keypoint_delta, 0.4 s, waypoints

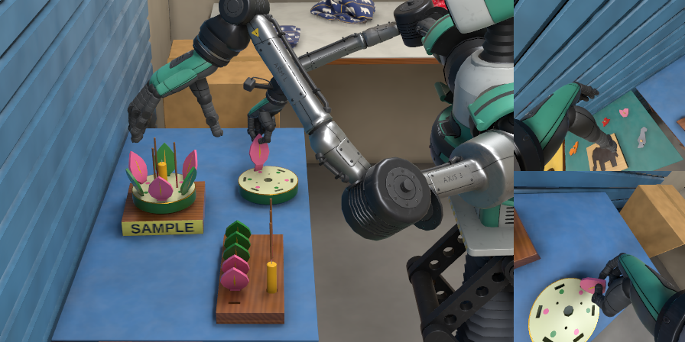R -5 933 1918, -1 96 -28, -54 23 81, 0, tips 19 37 105, 19 52 107, 6 45 63, -10 43 56, -22 42 51. L -127 525 1139, -1 100 0, 100 1 -3, 96, tips 15 12 123, 21 -106 124, 4 -106 125, -13 -107 122, -28 -104 102. Base. Camera 1831, -1 47 89, 100 1 0

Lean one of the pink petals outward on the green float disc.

R467517511536489485538494484t501514492i504485488m500500500r500500500l500500500 L500500500 B500500500
